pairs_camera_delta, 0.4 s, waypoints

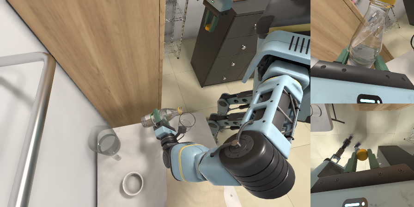R 243 -346 640, 2 49 87, -39 -80 46, 30. L 23 51 677, -24 -76 60, 59 38 71, 60. Camera 750, -2 -49 -87

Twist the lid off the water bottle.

R: position x=+0 y=+0 z=+0 grip=-8 | L: position x=+1 y=+0 z=+0 rotation rx=+0.2 ry=-1.8 rz=+1.0 grip=-3
